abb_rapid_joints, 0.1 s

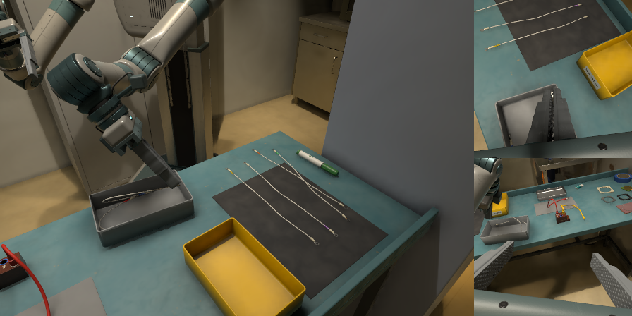R joints 34 27 -17 127 -130 82 21, 645 -126 226, 64 57 -51, 54 -81 -23, 128. L joints 56 -20 28 65 108 102 97, 730 325 93, -6 57 -82, 84 47 26, 3. Torso joints 697. Camera 1178 566 505, -79 -18 -58, -23 97 2
T_ROB_R: MoveAbsJ [34.0,27.4,-17.0,126.9,-130.3,82.3,21.3], vmax, fine, tool0;
T_ROB_R: g_MoveTo 128.0;
T_ROB_L: MoveAbsJ [56.4,-19.8,27.8,64.8,107.9,102.0,97.1], vmax, fine, tool0;
T_ROB_L: g_MoveTo 3.1;
Set_torso [696.6];

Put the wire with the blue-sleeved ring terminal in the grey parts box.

T_ROB_L: MoveAbsJ [55.4,-19.7,29.0,61.2,107.8,101.0,109.2], vmax, fine, tool0;
T_ROB_L: g_MoveTo 0.0;
